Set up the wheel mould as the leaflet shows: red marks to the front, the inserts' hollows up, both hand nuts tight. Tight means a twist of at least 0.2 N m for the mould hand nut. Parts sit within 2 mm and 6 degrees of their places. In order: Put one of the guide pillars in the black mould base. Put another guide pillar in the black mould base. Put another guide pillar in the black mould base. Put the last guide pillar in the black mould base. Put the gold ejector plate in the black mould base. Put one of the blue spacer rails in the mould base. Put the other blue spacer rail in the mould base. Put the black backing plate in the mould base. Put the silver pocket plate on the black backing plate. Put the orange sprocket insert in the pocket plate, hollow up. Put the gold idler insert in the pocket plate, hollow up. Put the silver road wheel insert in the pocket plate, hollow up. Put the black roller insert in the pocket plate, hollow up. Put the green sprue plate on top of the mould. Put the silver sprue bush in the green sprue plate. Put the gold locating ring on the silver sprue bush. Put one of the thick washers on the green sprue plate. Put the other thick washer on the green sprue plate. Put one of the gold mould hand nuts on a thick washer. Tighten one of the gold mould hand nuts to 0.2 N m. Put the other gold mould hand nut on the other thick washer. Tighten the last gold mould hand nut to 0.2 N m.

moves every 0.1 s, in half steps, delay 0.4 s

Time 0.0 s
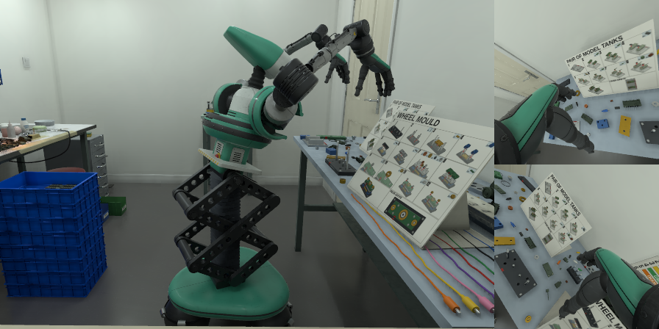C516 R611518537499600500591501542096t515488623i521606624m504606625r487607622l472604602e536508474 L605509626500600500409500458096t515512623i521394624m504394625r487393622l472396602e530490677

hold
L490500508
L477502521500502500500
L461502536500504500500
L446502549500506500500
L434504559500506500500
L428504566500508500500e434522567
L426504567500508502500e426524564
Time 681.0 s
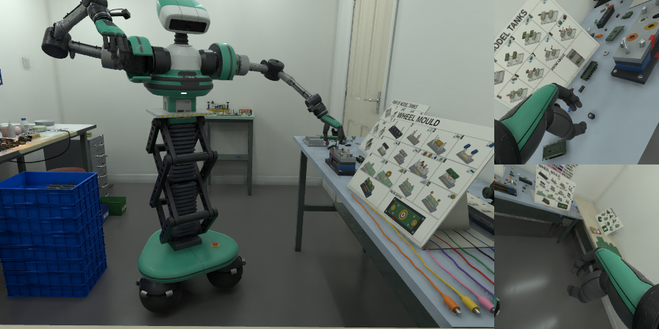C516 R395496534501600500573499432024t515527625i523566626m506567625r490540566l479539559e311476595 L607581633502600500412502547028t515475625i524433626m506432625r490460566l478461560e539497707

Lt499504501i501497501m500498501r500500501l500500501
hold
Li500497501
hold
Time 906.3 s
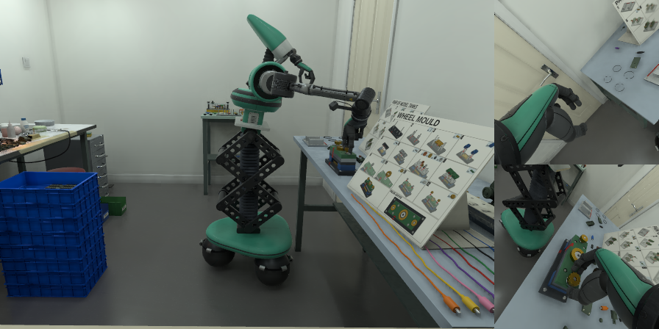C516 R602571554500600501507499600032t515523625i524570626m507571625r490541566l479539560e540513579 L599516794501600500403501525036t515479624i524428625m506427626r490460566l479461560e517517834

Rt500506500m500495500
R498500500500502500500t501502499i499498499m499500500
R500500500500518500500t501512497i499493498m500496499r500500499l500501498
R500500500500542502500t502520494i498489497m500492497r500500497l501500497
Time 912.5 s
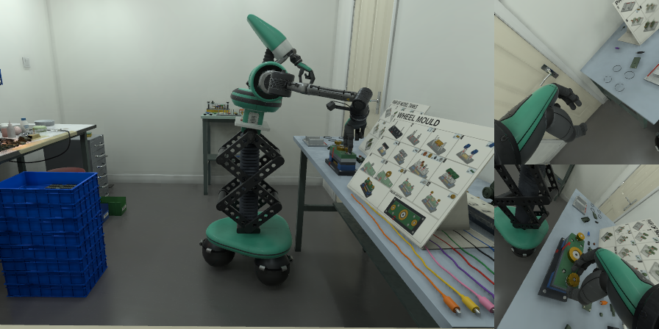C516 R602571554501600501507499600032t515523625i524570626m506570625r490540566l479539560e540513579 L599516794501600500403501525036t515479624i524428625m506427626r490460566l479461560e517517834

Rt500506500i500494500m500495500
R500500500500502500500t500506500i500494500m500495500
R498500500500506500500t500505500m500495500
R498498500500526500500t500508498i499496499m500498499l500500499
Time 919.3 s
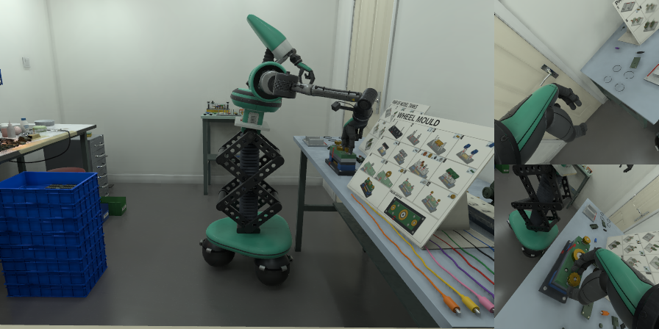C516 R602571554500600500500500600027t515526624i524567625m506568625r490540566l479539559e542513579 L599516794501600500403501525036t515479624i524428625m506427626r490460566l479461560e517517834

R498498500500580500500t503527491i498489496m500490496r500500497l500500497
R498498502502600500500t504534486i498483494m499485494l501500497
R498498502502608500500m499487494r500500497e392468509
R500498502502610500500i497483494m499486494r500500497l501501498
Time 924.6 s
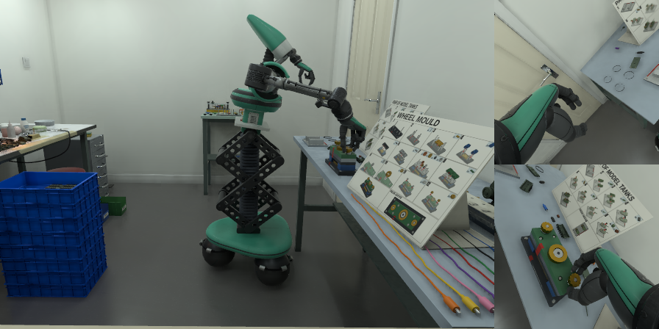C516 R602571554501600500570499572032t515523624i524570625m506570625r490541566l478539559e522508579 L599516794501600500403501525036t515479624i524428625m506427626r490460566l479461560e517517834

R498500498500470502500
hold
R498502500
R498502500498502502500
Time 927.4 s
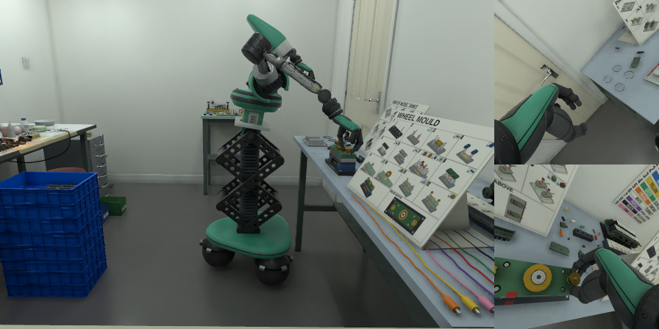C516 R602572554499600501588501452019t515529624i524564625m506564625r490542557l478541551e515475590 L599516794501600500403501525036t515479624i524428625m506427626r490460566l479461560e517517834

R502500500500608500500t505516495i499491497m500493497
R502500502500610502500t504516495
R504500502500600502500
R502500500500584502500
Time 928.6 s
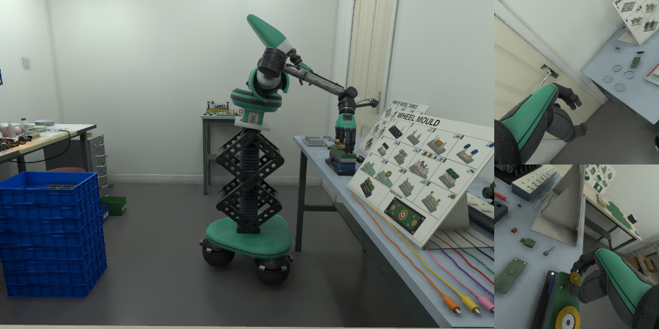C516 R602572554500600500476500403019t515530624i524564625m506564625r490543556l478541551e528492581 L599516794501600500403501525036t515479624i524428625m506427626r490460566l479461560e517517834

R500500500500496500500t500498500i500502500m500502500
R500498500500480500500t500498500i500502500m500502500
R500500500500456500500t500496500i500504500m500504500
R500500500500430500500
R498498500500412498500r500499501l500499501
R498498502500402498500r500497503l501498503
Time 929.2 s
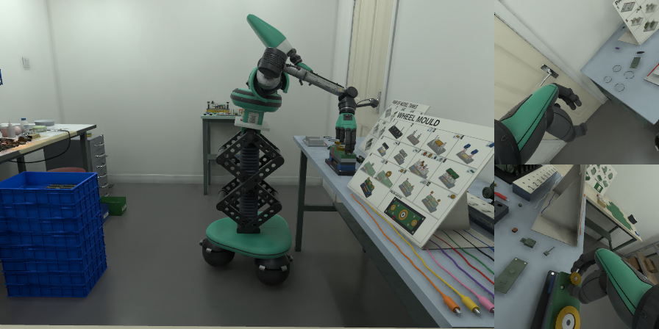C516 R602572554500600500479500402024t515527624i524566625m506566625r490543556l478541551e527490581 L599516794501600500403501525036t515479624i524428625m506427626r490460566l479461560e517517834

R498498502500400498500r500498506l501498505
R498498500500416500500r500500505
R500498498500438498500m501501500r500500503e500470518
R500500500500450498500r500500502l500500502
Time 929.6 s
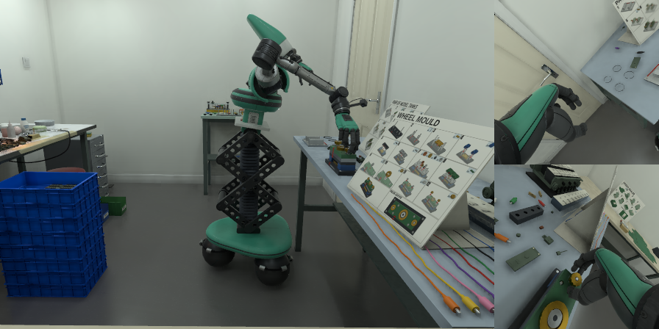C516 R602572554500600501533501406031t514524624i524570625m506570625r490542557l478541551e518480587 L599516794501600500403501525036t515479624i524428625m506427626r490460566l479461560e517517834

R500498498500456498500r500500502
R498496496498456498500r500500502l500500502e464540485
R498498496498450500500r500500502l500500502
R500500500500446500500r500500502
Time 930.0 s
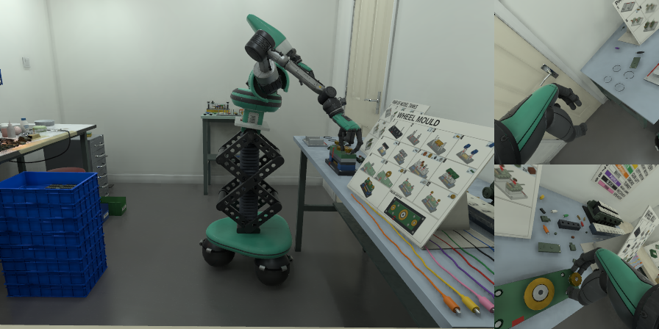C516 R602572555499600501579501438031t514524624i524570625m506570625r490541562l479539556e517474590 L599516794501600500403501525036t515479624i524428625m506427626r490460566l479461560e517517834

R500502502502444500500
R500502502500436500500l500500501
R500500502498420500500
R500498500498414498500
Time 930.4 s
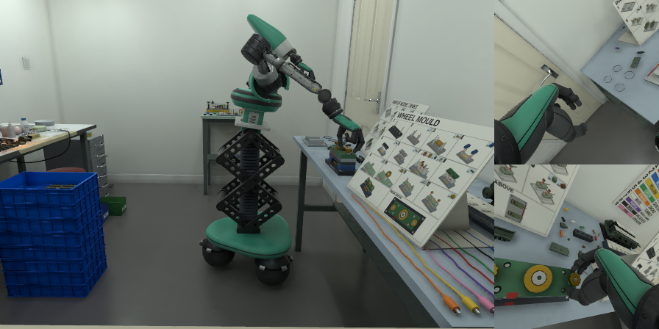C516 R602572554500600500595500469031t514524624i524570625m507571625r490541565l479539558e508486587 L599516794501600500403501525036t515479624i524428625m506427626r490460566l479461560e517517834

R500498500500418498500
R500500500500438500500
R500500500500470500500
hold
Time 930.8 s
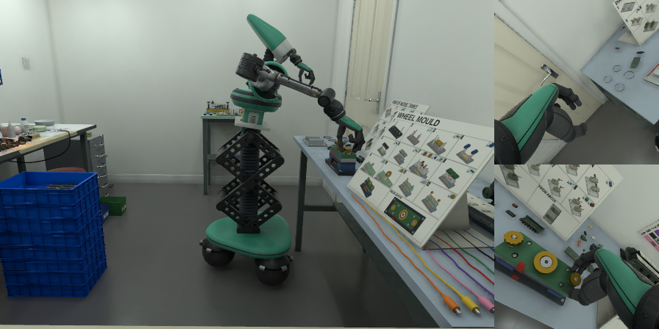C516 R602572555499600500598501520031t514524624i524570625m507571625r490541566l478539560e508502582 L599516794501600500403501525036t515479624i524428625m506427626r490460566l479461560e517517834

hold
hold
hold
hold
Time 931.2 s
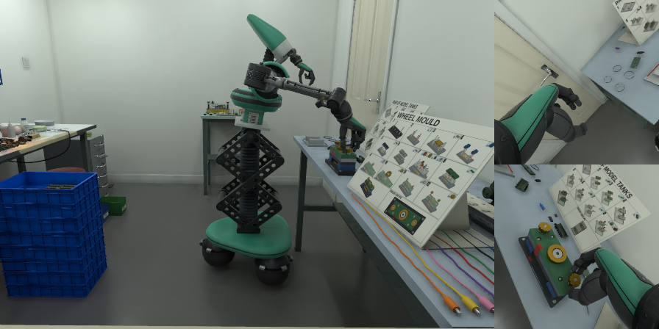C516 R602572554500600501584499554031t514524624i524570625m507571625r490541566l478539560e514505581 L599516794501600500403501525036t515479624i524428625m506427626r490460566l479461560e517517834

hold
R500500500
hold
hold
R500498498
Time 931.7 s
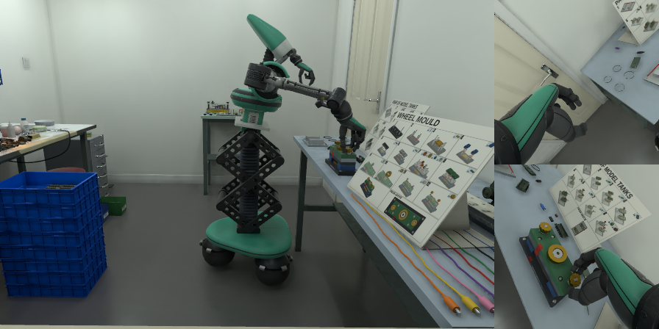C516 R602572554500600501585500553031t514524624i524570625m507571625r490541566l478539560e514505581 L599516794501600500403501525036t515479624i524428625m506427626r490460566l479461560e517517834

R500496496498498500500
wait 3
Rt501505500i500495500m500496500
hold
Ri500495500m500496500
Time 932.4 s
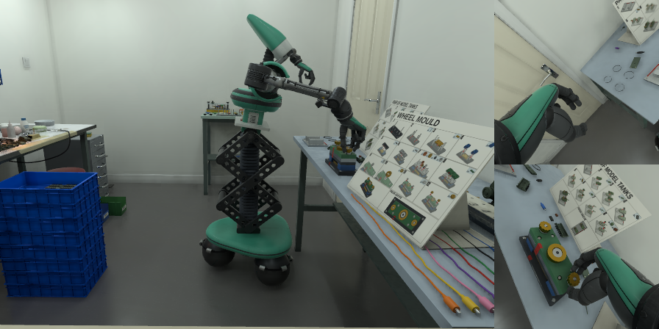C516 R602571554500600500584500554031t514524624i524570625m507571625r490541566l478539560e514505580 L599516794501600500403501525036t515479624i524428625m506427626r490460566l479461560e517517834

Rt500499500i500495500m500496500
Ri499500500m500496500
Rm500496501
Rm500498500
Rt501514497i499491498m499495498r500500499l501500499
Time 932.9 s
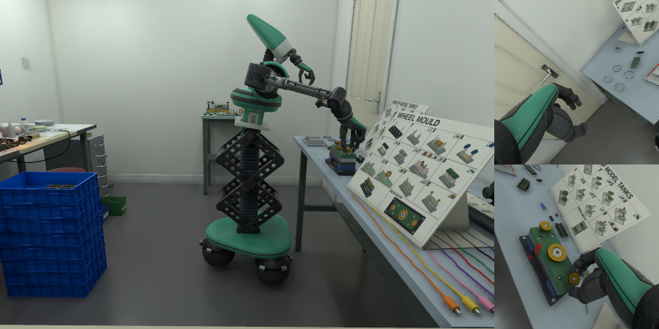C516 R602571554500600500584500554024t515526624i524564626m507565625r490541566l478539560e514505580 L599516794501600500403501525036t515479624i524428625m506427626r490460566l479461560e517517834

Rt502524492i499486496m499490495r500500497l501500497
Rt502517495i499490497m499493496
Rt503519494i498489497m500492496r500500497l501500497
Rt503522493i498488496m500490496r500500497l501500497
Rt503523492i498487496m500489496
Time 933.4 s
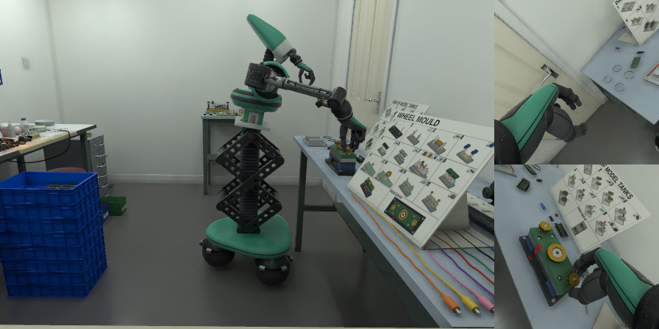C516 R602571554500600500584500554021t515528624i523564625m506563625r490541565l479539559e514505580 L599516794501600500403501525036t515479624i524428625m506427626r490460566l479461560e517517834

Rr499500497l500500498
Rr499500497l500500498
hold
R500498500
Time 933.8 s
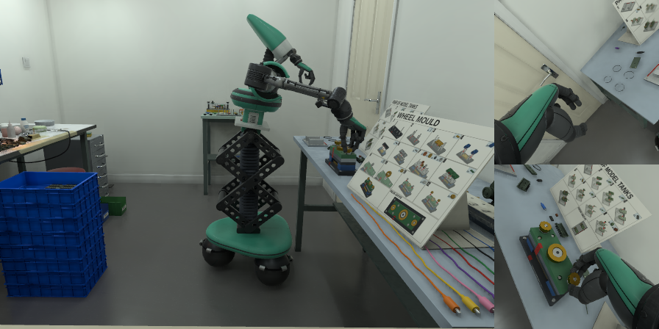C516 R602571554500600500584500554019t514529624i524563625m506563625r491541561l480539555e514505580 L599516794501600500403501525036t515479624i524428625m506427626r490460566l479461560e517517834

Ri497487495r500501498l500501499
hold
hold
R500498500500518500500r500501499l500501499
R500498500500536502500
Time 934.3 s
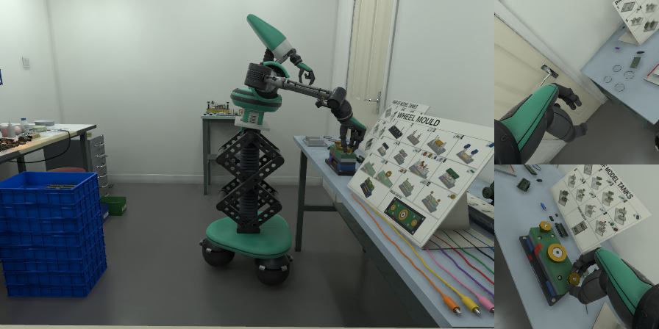C516 R602571554500600500584500554019t515529624i524563625m506563625r490540558l479539553e514505580 L599516794501600500403501525036t515479624i524428625m506427626r490460566l479461560e517517834

R500496500500550502500
R500496500500562500500m500490496r500502499l500501499
R500498500500566500500t504525491i498485495m500489495e466466517
R500498500500566500500
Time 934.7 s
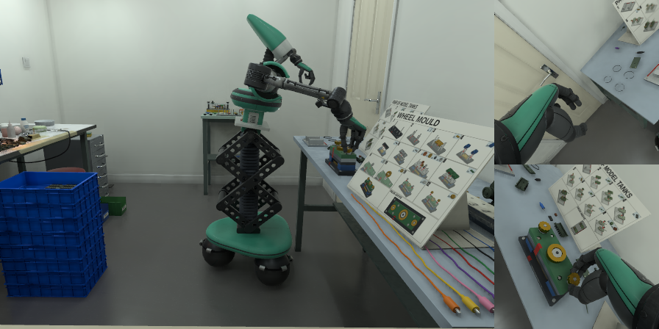C516 R602571554500600500589500546019t515529624i523563625m506563625r490541557l478541551e511504581 L599516794501600500403501525036t515479624i524428625m506427626r490460566l479461560e517517834

R500498500500566500500t504529489i498484494m499488494
R500498500500564500500t503524492i498487496m499490496
R500496500500558500500
R502496502502550500500
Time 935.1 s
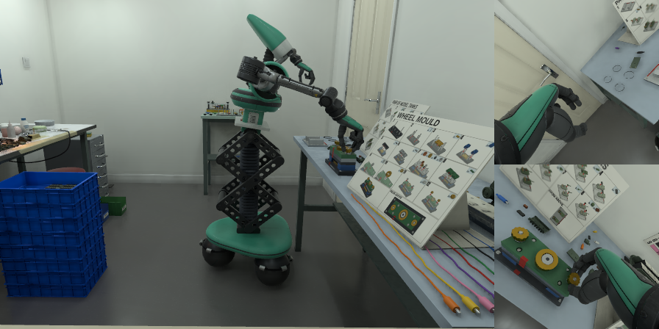C516 R602571554499600500600501503019t515529624i524563625m507563625r490543556l478542550e505496585 L599516794501600500403501525036t515479624i524428625m506427626r490460566l479461560e517517834

R502498502502532498500
Rt506526491i497486495m499489495
R500498500500502500500t507529488i497485494m499487494
Rt508533486i496483493m499486493
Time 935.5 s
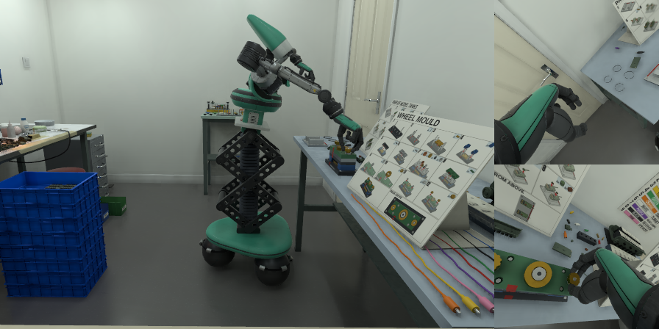C516 R602571554499600500592501460019t514529624i525563625m506563625r490543556l478542550e510481588 L599516794501600500403501525036t515479624i524428625m506427626r490460566l479461560e517517834

Rt509534485i496482493m500485493
hold
hold
hold
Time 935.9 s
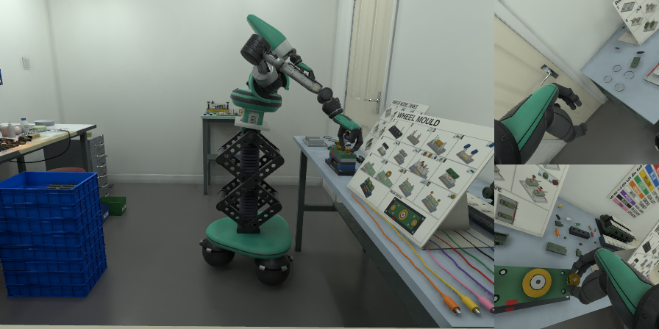C516 R602571554499600500588501452018t512529624i525562625m505562625r490543556l478542550e511480588 L599516794501600500403501525036t515479624i524428625m506427626r490460566l479461560e517517834

R500498502500520500500
R502498502500540500500e512488502
R502498502500550502500
R502498502500552500500
R502498500500534500500t511534485i497481492
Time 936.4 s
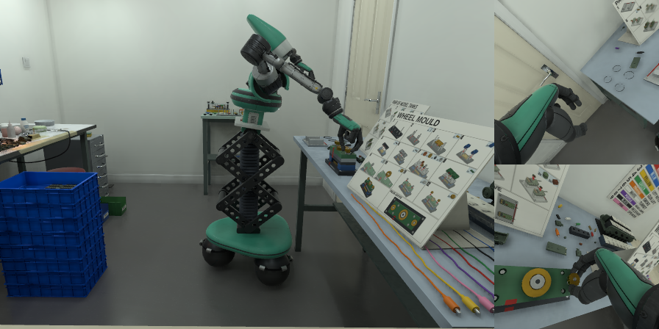C516 R602571554500600501585501447018t513529624i524562625m507562625r490543556l478542550e512479589 L599516794501600500403501525036t515479624i524428625m506427626r490460566l479461560e517517834

hold
hold
hold
Rt514534485
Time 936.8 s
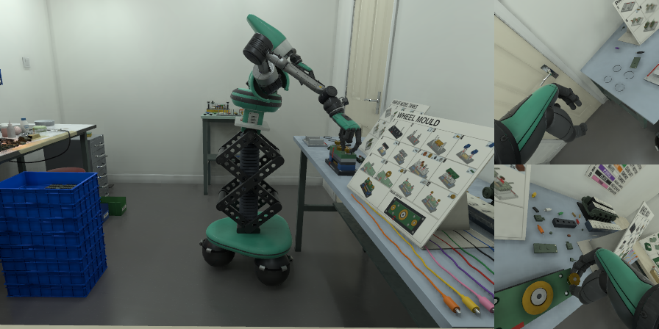C516 R602571554499600501564501423018t511529624i524562625m507562625r490543556l478542550e514479588 L599516794501600500403501525036t515479624i524428625m506427626r490460566l479461560e517517834

hold
hold
R502498502500514500500
R502498502500526500500
R502498500500532500500
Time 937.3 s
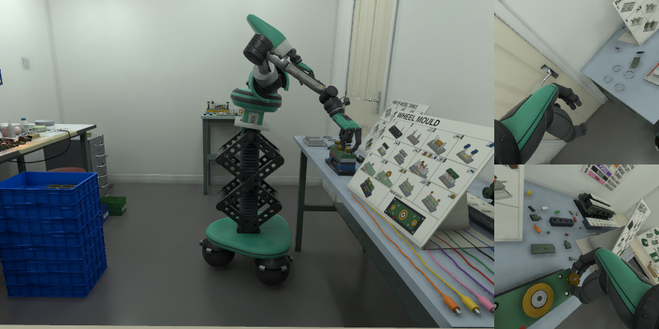C516 R602571554499600501563501423018t512529624i525562625m507562625r490543556l478542550e514479588 L599516794501600500403501525036t515479624i524428625m506427626r490460566l479461560e517517834

R502498500500532500500
R500498500500522500500
hold
hold
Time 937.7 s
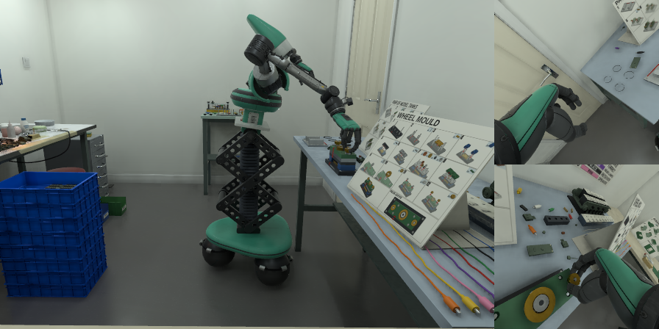C516 R602571554499600501551501414018t517529624i525561625m507562625r490543556l478542550e515481587 L599516794501600500403501525036t515479624i524428625m506427626r490460566l479461560e517517834

hold
hold
R500498500500502500500
hold
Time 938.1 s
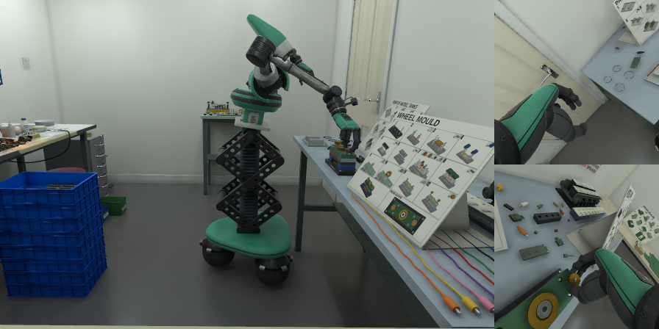C516 R602571554500600501543501410018t517529624i525561625m507562625r490543556l478542550e516482586 L599516794501600500403501525036t515479624i524428625m506427626r490460566l479461560e517517834

hold
R500498500500514500500
R500498500500526500500
R500498500500532500500t507534485m499486494
R500498500500532500500
R500498500500522500500
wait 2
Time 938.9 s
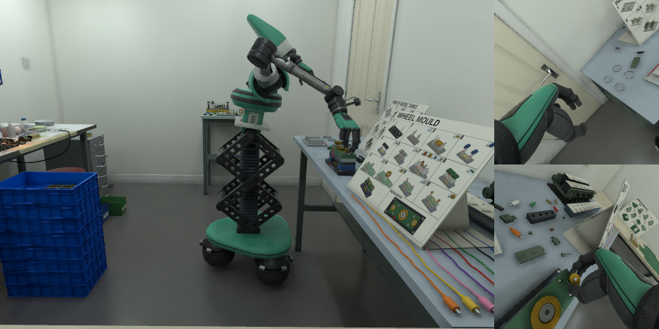C516 R602571554500600501529501404018t516529624i525561625m507563625r490543556l478542550e518484585 L599516794501600500403501525036t515479624i524428625m506427626r490460566l479461560e517517834

hold
hold
hold
hold
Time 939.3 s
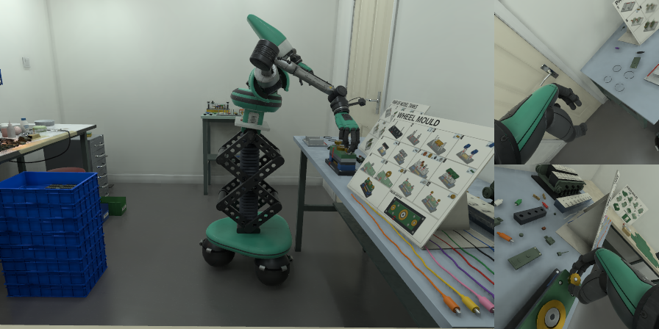C516 R602571554500600501520501402018t514529624i525560625m507564625r490543556l478542550e520485584 L599516794501600500403501525036t515479624i524428625m506427626r490460566l479461560e517517834

hold
Rt508526491i497487495m499488495
Rt503509498i499495499m500496499
Rt500499500i500501500m500501500
Rt500499500m500501500
Rt501499500i500502500m500502500
Rt501499500i500502500m500502500
Rt501495500i500506500m500505500r500499501l500499501
Rt501493500i499510500m500506500r500499502l501497503
Rt501495500i499508500r500498506l500499504
Rt500498500i499504500r500499504l501498504
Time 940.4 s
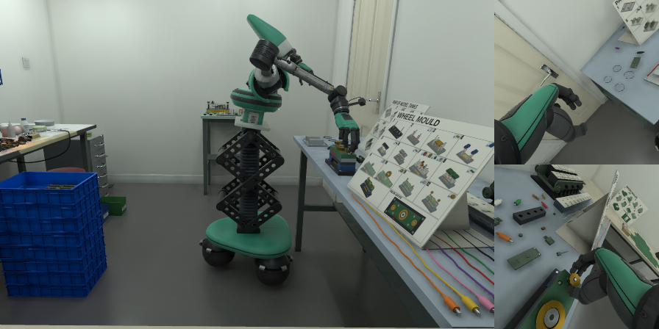C516 R602571554500600501520501402024t514526624i525563625m507566626r490543556l478542550e520485584 L599516794501600500403501525036t515479624i524428625m506427626r490460566l479461560e517517834

Rt500501500r500498506l501499505
Rt500501500r500499505l501499504
hold
Rl500500502
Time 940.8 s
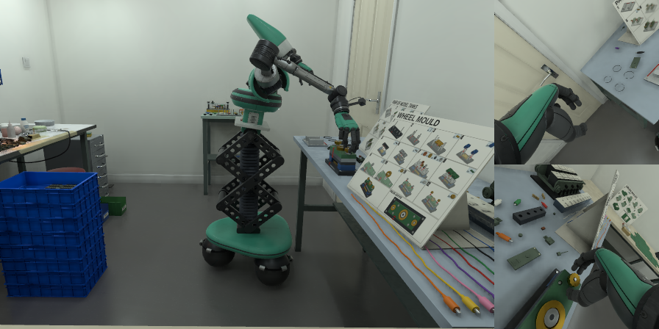C516 R602571554500600501519501402037t515520624i524572625m507572626r490541560l478540554e520485584 L599516794501600500403501525036t515479624i524428625m506427626r490460566l479461560e517517834

Rr500500501
R500500500500496500500t500502500i500498500m500498500
R500500500500474500500t500505499i499498500m499497499
R500498500500448500500t500502500m500499500
R500498500500424500500t500505499i499498500m500497499
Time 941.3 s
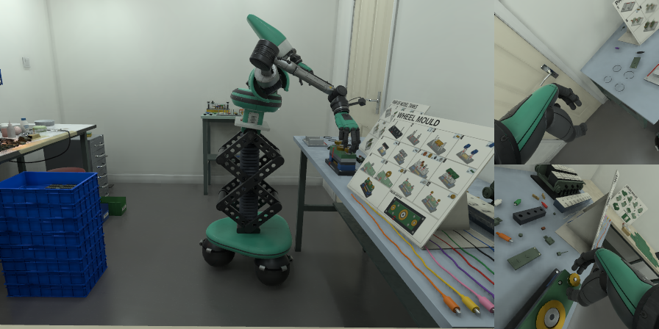C516 R602571554500600501520501402036t515521624i524572625m507572626r490540565l479539559e520485584 L599516794501600500403501525036t515479624i524428625m506427626r490460566l479461560e517517834

R498500502500410500500t500499500i500500501m500501500
R498498500500420498500e490468520
R500498498500438498500i501501500
R500498498500448498500
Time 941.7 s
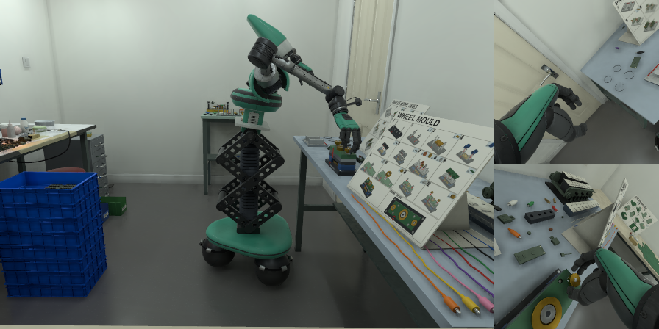C516 R602571554499600501545501411031t515524624i523570625m506570625r490540566l479539559e515481587 L599516794501600500403501525036t515479624i524428625m506427626r490460566l479461560e517517834

R500498498500450498500e462550485
R498498498500446498500
R500500500500440500500t500500501
R500502502498448500500
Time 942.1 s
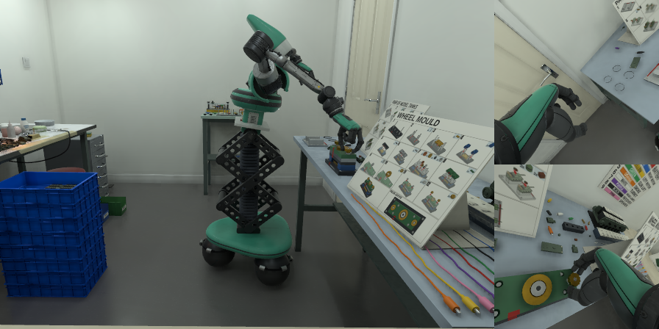C516 R602571554498600501585502447032t515524624i524570626m506571625r490540566l479539559e513477589 L599516794501600500403501525036t515479624i524428625m506427626r490460566l479461560e517517834

R502500502500472498500
hold
hold
hold
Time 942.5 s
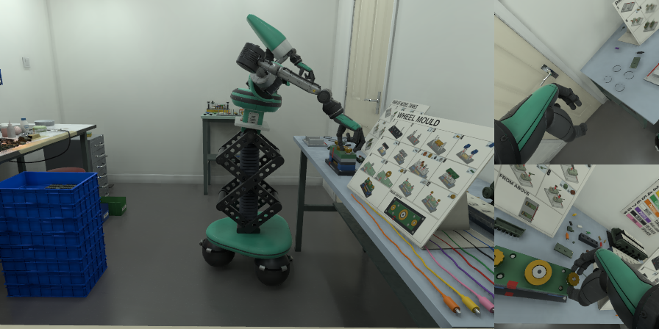C516 R602571554499600501599501484032t515523624i524571625m506571625r490540566l479539559e506493585 L599516794501600500403501525036t515479624i524428625m506427626r490460566l479461560e517517834

hold
R500500500
hold
hold
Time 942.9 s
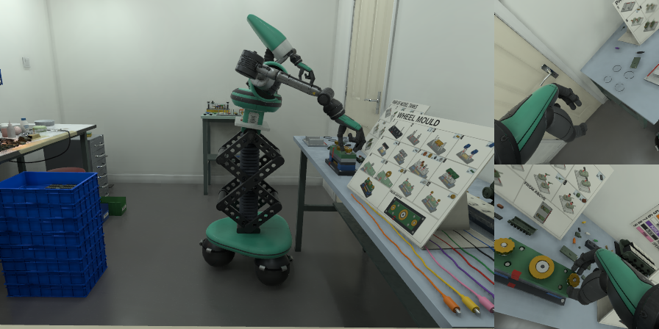C516 R602571554500600501600500491032t515524625i524571625m506571625r490540566l479539559e505494585 L599516794501600500403501525036t515479624i524428625m506427626r490460566l479461560e517517834

R498500500498500500500
hold
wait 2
Rt500506500i500495500m500495500
hold
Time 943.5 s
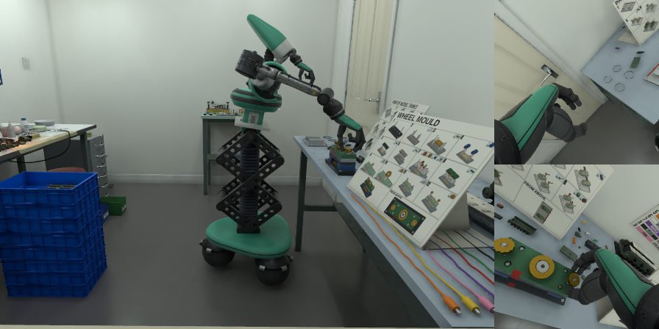C516 R602571554500600500600500491032t515524625i524571625m506571625r490540566l479539559e505494585 L599516794501600500403501525036t515479624i524428625m506427626r490460566l479461560e517517834

Rt500506500i500495500
Rt500501499i500495500m500495500
Ri500495500
Ri499499500m500498500
Rt501516496i499495498m500496498r500500499l500501499
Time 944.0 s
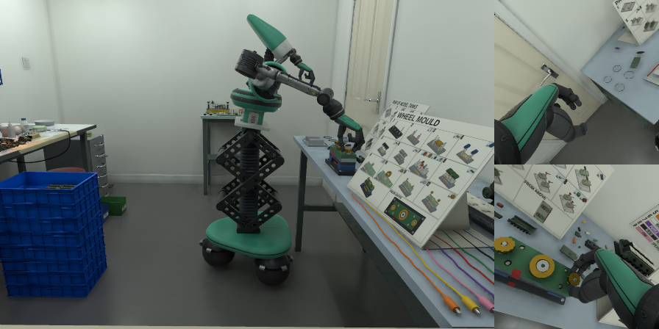C516 R602571554500600500600500491024t515527625i524566625m506566625r490540566l479539559e505494585 L599516794501600500403501525036t515479624i524428625m506427626r490460566l479461560e517517834

Rt503530490i498489496m499490495r500500497l501501498
Rt505538484i497483494m499485493l501500497
Rt504536484i497483494m499485493r500500497l501500497
Ri497482493m500484493r500500497
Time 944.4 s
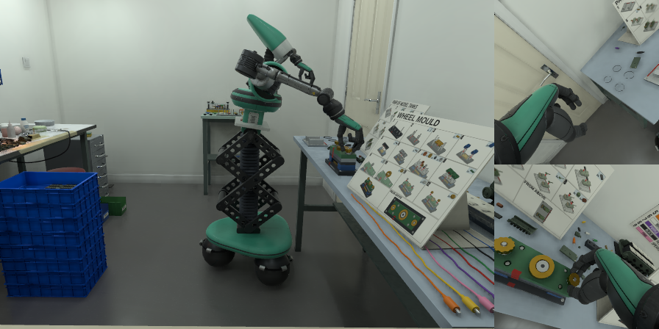C516 R602571554500600500600500491021t515527624i524563625m506564625r490540566l479539559e505494585 L599516794501600500403501525036t515479624i524428625m506427626r490460566l479461560e517517834

R502498500l500500498
Rr500500497l500500498
Rl500501498
Rr500501497l500501498
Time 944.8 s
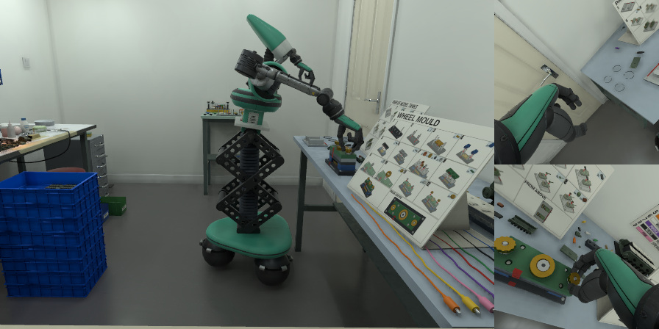C516 R602571554500600500600500491018t515531624i524564625m505563625r490540562l479539556e505494585 L599516794501600500403501525036t515479624i524428625m506427626r490460566l479461560e517517834

R502498500500506500500
R502498500500518500500
R502498500500530500500r499501498l500501499
R502498498500542502500
R502498498500544500500
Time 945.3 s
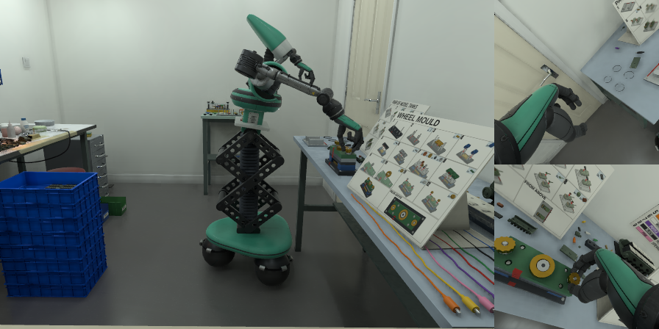C516 R602571554500600500600500491018t515530624i524563625m506563625r491541558l479540553e505493585 L599516794501600500403501525036t515479624i524428625m506427626r490460566l479461560e517517834

R502498498500540500500
R502498498500528500500t510535484i497485494m499483492r500502499l500501499
hold
Rt514535485
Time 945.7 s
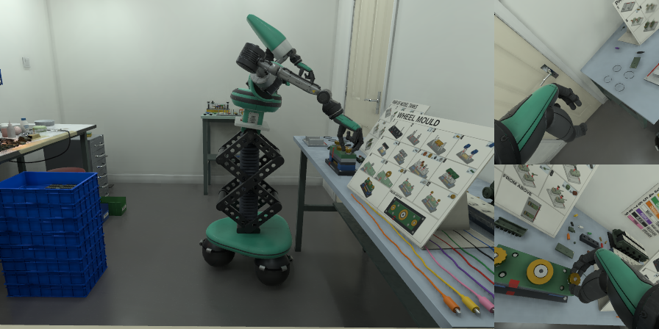C516 R602571554499600500594501467017t511530624i524562625m506564625r490542556l478541552e509482588 L599516794501600500403501525036t515479624i524428625m506427626r490460566l479461560e517517834

hold
Rt515535484m499482491
hold
Rt516536484
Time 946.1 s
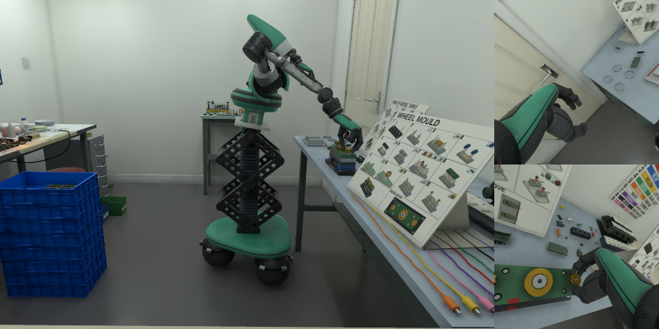C516 R602571555499600501588501453017t508531623i524561624m506564625r490543556l478542551e513477589 L599516794501600500403501525036t515479624i524428625m506427626r490460566l479461560e517517834

hold
hold
R500498496500516500500t516536483
R500498498500528500500
R500498498500534500500
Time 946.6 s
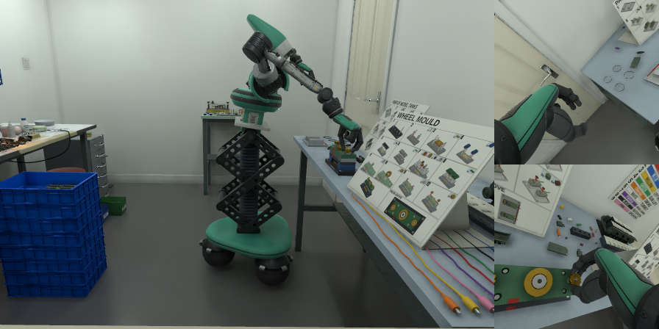C516 R602571554499600500588501453017t509530624i524561624m507564625r490543556l478542551e513477589 L599516794501600500403501525036t515479624i524428625m506427626r490460566l479461560e517517834

R500498498500534500500t517536483i497485494
R500498498500522500500
hold
hold
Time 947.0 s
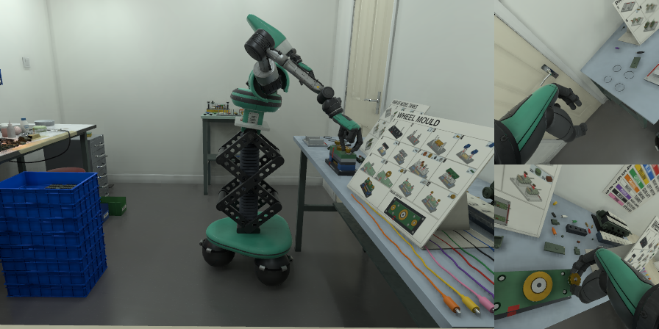C516 R602571554499600501580501440017t510530624i524561625m507564625r490543556l478542551e515475590 L599516794501600500403501525036t515479624i524428625m506427626r490460566l479461560e517517834

Rt518537483m498482491
hold
hold
hold
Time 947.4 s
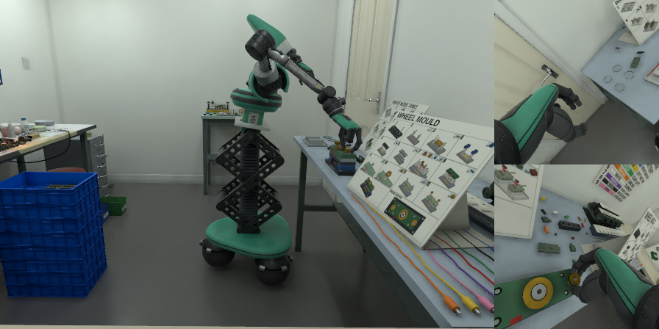C516 R602571554499600501574501433017t510530624i525561624m507564625r490543556l478542551e516475590 L599516794501600500403501525036t515479624i524428625m506427626r490460566l479461560e517517834

Rt509520494i497492498m501491497
Rt499500500i500499500m501501501
Rt499499500i500500499m501502501
R502500500t499499499i500500499m500503500
